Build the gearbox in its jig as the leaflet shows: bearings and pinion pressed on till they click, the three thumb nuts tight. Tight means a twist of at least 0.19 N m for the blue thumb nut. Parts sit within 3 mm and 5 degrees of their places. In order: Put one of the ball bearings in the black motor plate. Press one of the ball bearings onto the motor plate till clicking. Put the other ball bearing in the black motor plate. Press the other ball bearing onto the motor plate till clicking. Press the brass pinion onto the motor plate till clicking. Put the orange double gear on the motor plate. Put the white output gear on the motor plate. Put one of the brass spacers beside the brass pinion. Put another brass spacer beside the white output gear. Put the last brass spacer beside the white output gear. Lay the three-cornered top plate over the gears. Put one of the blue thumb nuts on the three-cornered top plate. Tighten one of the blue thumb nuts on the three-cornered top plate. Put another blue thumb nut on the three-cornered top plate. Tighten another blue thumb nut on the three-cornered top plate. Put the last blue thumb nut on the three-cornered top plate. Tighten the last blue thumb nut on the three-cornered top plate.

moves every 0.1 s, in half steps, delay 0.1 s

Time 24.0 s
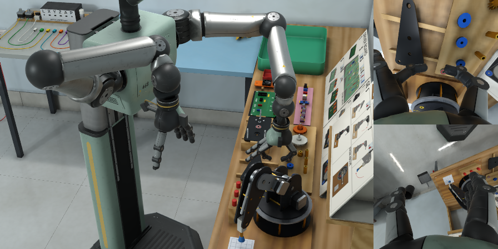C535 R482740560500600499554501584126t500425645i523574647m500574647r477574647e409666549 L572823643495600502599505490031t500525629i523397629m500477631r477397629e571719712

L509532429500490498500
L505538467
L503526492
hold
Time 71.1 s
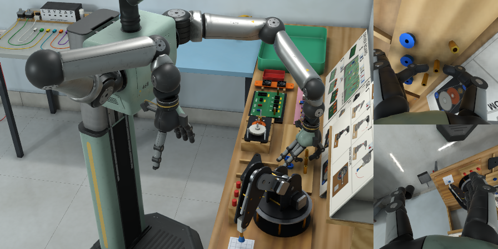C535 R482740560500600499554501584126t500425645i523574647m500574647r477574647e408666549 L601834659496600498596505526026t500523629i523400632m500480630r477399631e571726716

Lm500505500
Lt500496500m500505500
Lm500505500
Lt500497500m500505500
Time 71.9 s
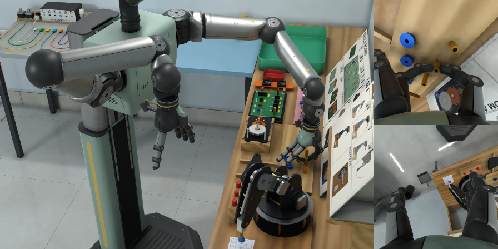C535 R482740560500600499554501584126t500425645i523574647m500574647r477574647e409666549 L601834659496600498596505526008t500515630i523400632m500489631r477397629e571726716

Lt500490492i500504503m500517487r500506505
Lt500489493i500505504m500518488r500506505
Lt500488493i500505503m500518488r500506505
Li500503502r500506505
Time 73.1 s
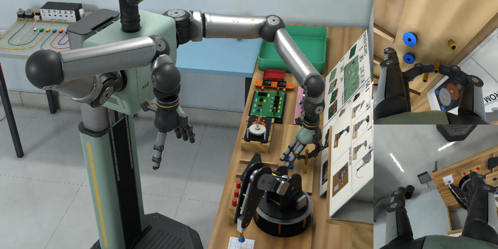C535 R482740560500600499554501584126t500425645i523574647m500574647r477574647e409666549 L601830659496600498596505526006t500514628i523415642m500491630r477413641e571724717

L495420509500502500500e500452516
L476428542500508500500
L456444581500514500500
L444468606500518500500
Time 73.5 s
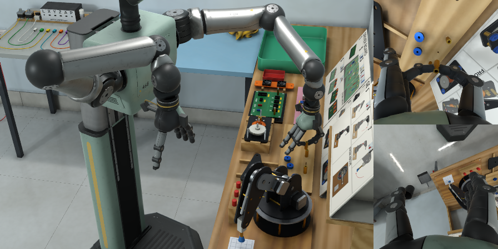C535 R482740560500600499554501584126t500425645i523574647m500574647r477574647e409666549 L599815663496600498597504524006t500514628i523414642m500491630r477416643e570715725

L439486614500520500500
L437496617502520502500
L437496617502520502500
L439494614500518500500
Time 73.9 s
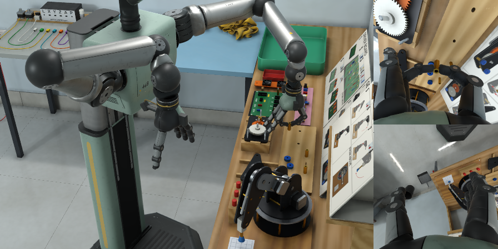C535 R482740560500600499554501584126t500425645i523574647m500574647r477574647e409666549 L586811687496600499599504509006t500514628i523414642m500491630r477416643e563713752

L437496617500520500500
L437496615500520500500
L442496608500518500500
L456506581502512500500
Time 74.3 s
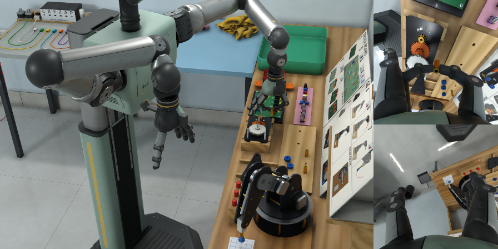C535 R482740560500600499554501584126t500425645i523574647m500574647r477574647e409666549 L572810712496600499600504494006t500514628i523414642m500491630r477416643e547717777

L473514549502508500500
L488512521
L496504504
L498498500
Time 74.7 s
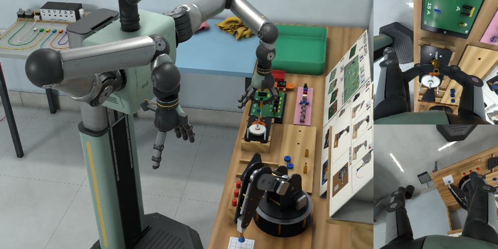C535 R482740560500600499554501584126t500425645i523574647m500574647r477574647e409666549 L566812725496600500599504487006t500514628i523414642m500491630r477416643e536721786

hold
hold
hold
hold
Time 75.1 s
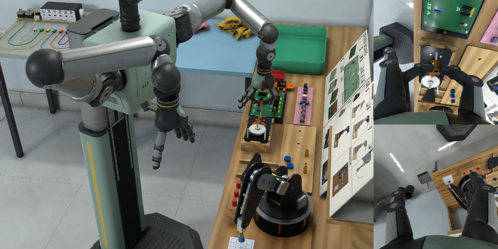C535 R482740560500600499554501584126t500425645i523574647m500574647r477574647e409666549 L566812725496600500599504487006t500514628i523414642m500491630r477416643e536721786

hold
hold
L496504498
L494508497
L496508498
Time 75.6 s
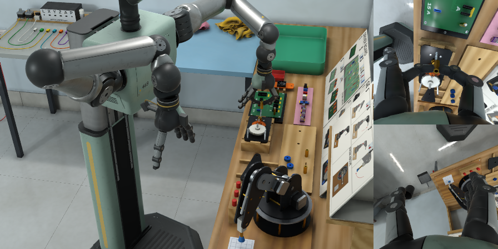C535 R482740560500600499554501584126t500425645i523574647m500574647r477574647e409666549 L566813725496600500599504487006t500514628i523414642m500491630r477416643e536721786

L498504500
L498504500
L496506500
L496508500
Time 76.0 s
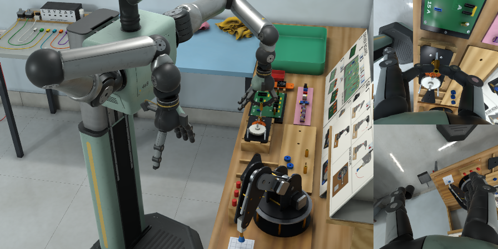C535 R482740560500600499554501584126t500425645i523574647m500574647r477574647e409666549 L565814724496600500599504487006t500514628i523414642m500490630r477416643e537721786

hold
L498508502
Lt500489495m500519488
hold
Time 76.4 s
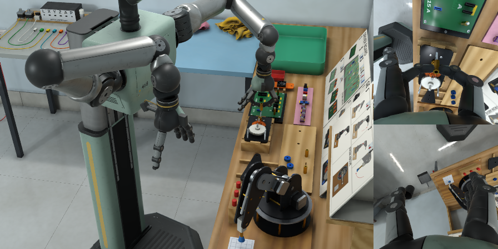C535 R481740560500600499554501584126t500425645i523574647m500574647r477574647e409666549 L565815724496600500599504487006t500514628i523414642m500490629r477416643e537721786

hold
hold
L496498502
L496490502
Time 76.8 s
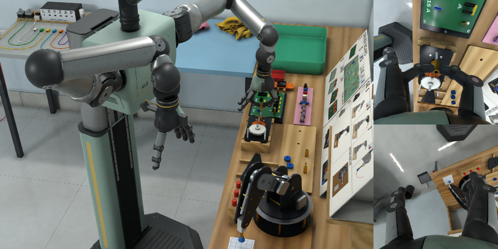C535 R481740560500600499554501584126t500425645i523574647m500574647r477574647e409666549 L565815724496600500599504487006t500514628i523414642m500490630r477416643e537721786

L498490502
hold
hold
hold
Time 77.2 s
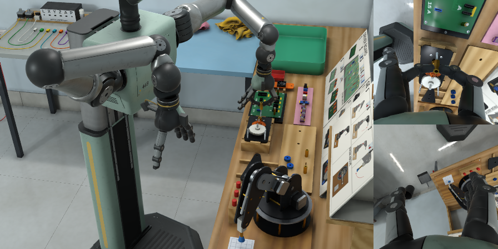C535 R482740560500600499554501584126t500425645i523574647m500574647r477574647e409666549 L565813725496600500599504487006t500514629i523414642m500491630r477416643e536721786

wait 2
L496500498
hold
L496502498
hold
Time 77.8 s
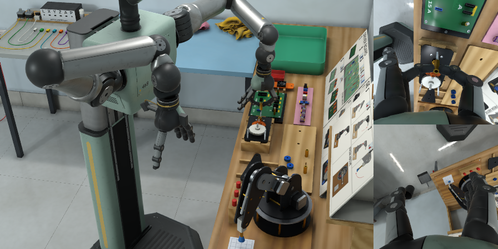C535 R482740560500600499554501584126t500425645i523574647m500574647r477574647e409666549 L565814724496600500599504487006t500514629i523414642m500491630r477416643e536721786

L498504500
L498506500
L498506502
L498508502
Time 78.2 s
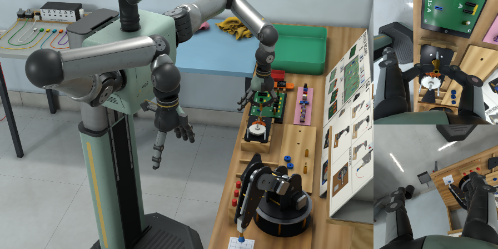C535 R481740560500600499554501584126t500425645i523574647m500574647r477574647e409666549 L565814724496600500599504487006t500514628i523414642m500491630r477416643e537721786

L498508502
hold
hold
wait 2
L498498504
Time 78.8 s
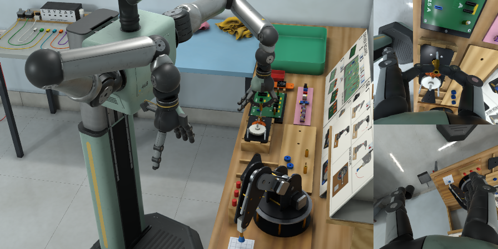C535 R481740560500600499554501584126t500425645i523574647m500574647r477574647e409666549 L565815724496600500599504487006t500514628i523413642m500490630r477416643e537721786

L498490504
L498490502
hold
hold
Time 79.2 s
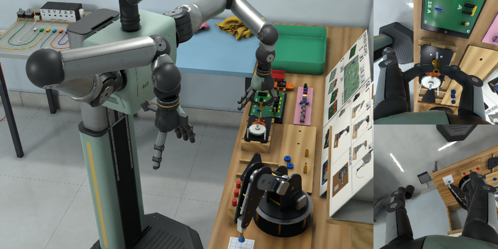C535 R482740560500600499554501584126t500425645i523574647m500574647r477574647e409666549 L565814724496600500599504487006t500514629i523413642m500491630r477416643e536721786

hold
hold
L498502500
L498504500
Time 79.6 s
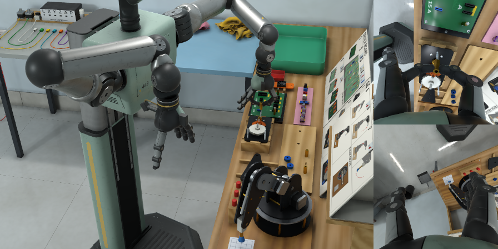C535 R482740560500600499554501584126t500425645i523574647m500574647r477574647e409666549 L565814724496600500599504487006t500514629i523413642m500491630r477416643e536721786

L496506500
L496506500
L498504500
L498504500
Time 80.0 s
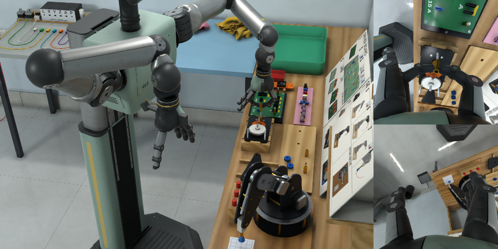C535 R482740560500600499554501584126t500425645i523574647m500574647r477574647e409666549 L565815724496600500599504487006t500514629i523413642m500491630r477416643e537721786

hold
hold
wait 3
L498512500
L498524500
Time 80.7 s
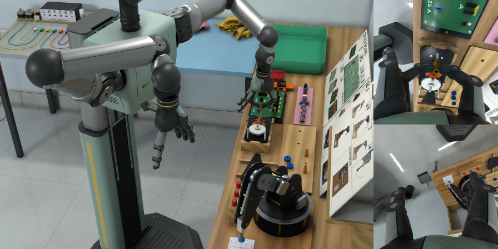C535 R482740560500600499554501584126t500425645i523574647m500574647r477574647e409666549 L565816724496600500599504487006t500514629i523413642m500491630r477416643e537721786

L500530500
L500530500
L498526500
L498524502
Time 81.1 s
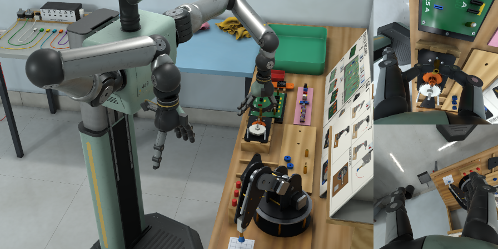C535 R482740560500600499554501584126t500425645i523574647m500574647r477574647e409666549 L565823725495600500599505487006t500514629i523413642m500491630r477416643e539721784

L498516500
L498508500
hold
hold
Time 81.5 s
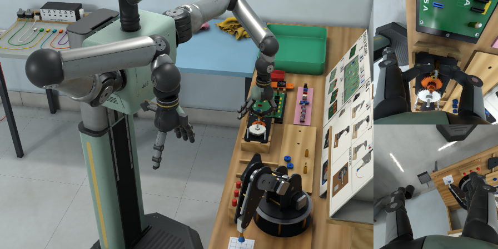C535 R482740560500600499554501584126t500425645i523574647m500574647r477574647e409666549 L565826725496600500599504487006t500514629i523413642m500491630r477416643e539722784

hold
L498502500500498500500t500494497i500499499m500511494r500498499
L498502500500496500500t500500501i500499500m500501500r500499500
L498502500500500500500t500501500m500500501
Li500499499m500499500
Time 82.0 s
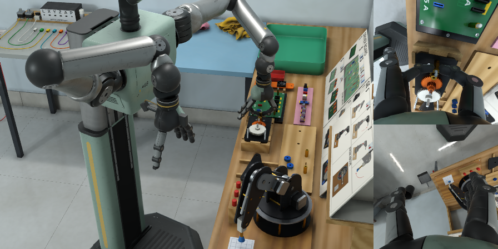C535 R482740560500600499554501584126t500425645i523574647m500574647r477574647e409666549 L565826725496600500599504488006t500514629i523415642m500490630r477415643e539722784

L498500500500502500500t500501500r500501500
Lt500502500m500499499r500499500
Lt500506500i500497499m500494499r500497498
Lt500511501i500490493m500489499r500489493
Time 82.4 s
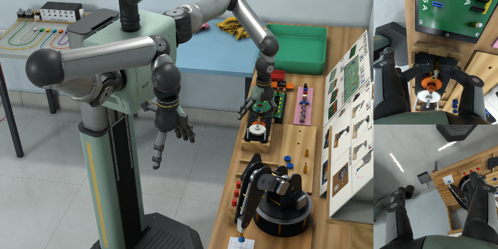C535 R482740560500600499554501584126t500425645i523574647m500574647r477574647e409666549 L565826724496600500599504487010t500516629i523414641m500488630r477416643e539722784

Lt500508500i500489492m500490500r500489492
Lt500503500i500494496m500495501r500490493
L498492500i500490492r500495496
L498468500i500493494r500495496
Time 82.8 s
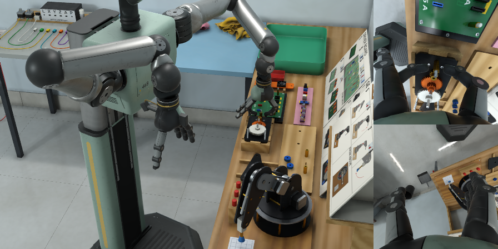C535 R482740560500600499554501584126t500425645i523574647m500574647r477574647e409666549 L565826724496600500599504487027t500524629i523406636m500479630r477406637e539722784

L500444496500502500500
L512440479500508500500i500497497r500496497
L528452457500514500500r500496497
L551480425502526500500r500496497
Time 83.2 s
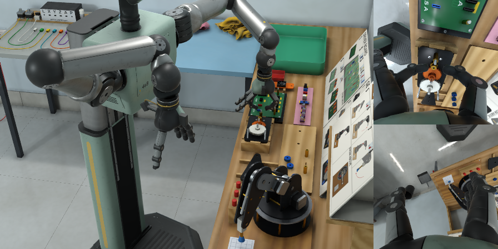C535 R481740560500600499554501584126t500425645i523574647m500574647r477574647e409666549 L567816723496600499599504485026t500523629i523399631m500479631r477403634e539721784

L567506401502534500500r500496496
L572516393500536500500e588486387
L574516392500538500500e579488382
L572516397500538498500e565496381
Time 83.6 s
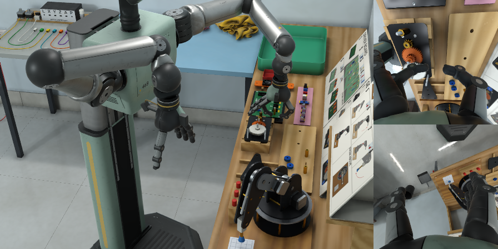C535 R482740560500600499554501584126t500425645i523574647m500574647r477574647e409665549 L581816703495600501592505462026t500523629i523398629m500479631r477399630e556718765

L568516397498536498500e551500379
L570516395498536498500
L565520407500532498500
L542534440500522498500
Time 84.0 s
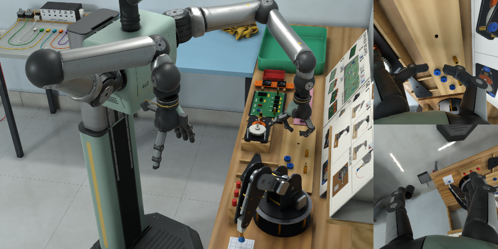C535 R482740560500600499554501584126t500425645i523574647m500574647r477574647e409666549 L599820677495600503576505435026t500523629i523398629m500479631r477398629e570718731

L521538470500512498500
L505524493
hold
hold
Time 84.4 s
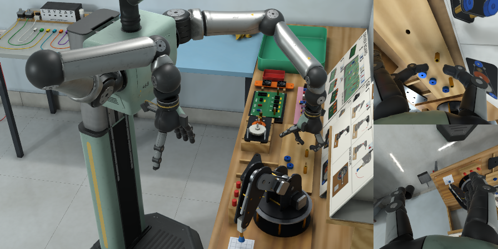C535 R482740560500600499554501584126t500425645i523574647m500574647r477574647e408666549 L604827671496600504570506429026t500523629i523398629m500479631r477398629e571721724

hold
hold
L500512502500494498500
L500524504500488498500
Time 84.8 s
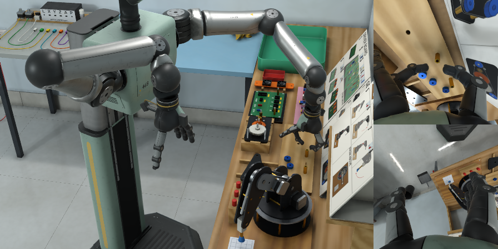C535 R482740560500600499554501584126t500425645i523574647m500574647r477574647e409666549 L604827671496600503571505429026t500523629i523398629m500479631r477398629e571721724

L499528506
L498526502498496498500
L498520500
L498508500500500500500
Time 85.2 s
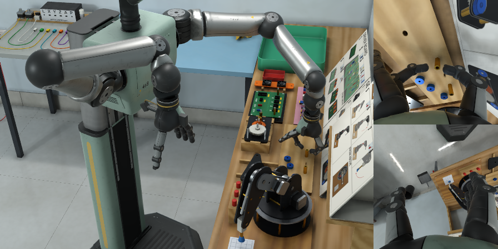C535 R482740560500600499554501584126t500425645i523574647m500574647r477574647e409666549 L604833671497600503575504434026t500523629i523398629m500479631r477398629e570725724

L498502500
hold
hold
hold
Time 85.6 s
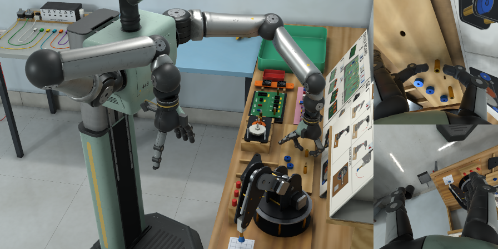C535 R482740560500600499554501584126t500425645i523574647m500574647r477574647e409666549 L604834671497600503575504434026t500523629i523398629m500479631r477398629e570725724

Lt500497500m500504500
Lt500495500m500505500
Lm500505500
Lt500496500m500505500
Lt500497500m500505500
Lt500497500m500505500
